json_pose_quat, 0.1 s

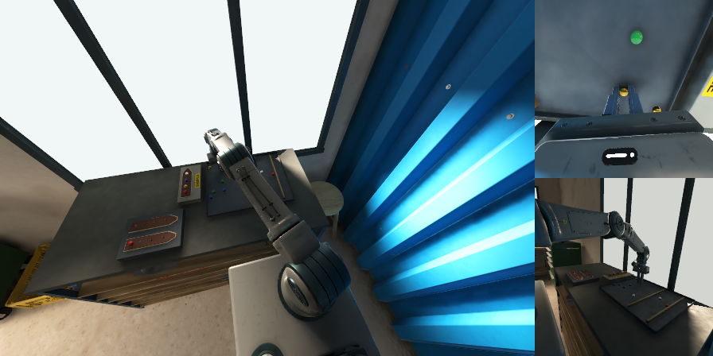R 733 215 19, 0 0 -100, -18 98 0, 14. Base. Camera -2 132 769, 62 -15 -77, -24 -97 0
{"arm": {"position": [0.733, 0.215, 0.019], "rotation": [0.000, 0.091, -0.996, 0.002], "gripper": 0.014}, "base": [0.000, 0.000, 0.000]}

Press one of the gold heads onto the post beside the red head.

{"arm": {"position": [0.732, 0.217, 0.033], "gripper": 0.000}}
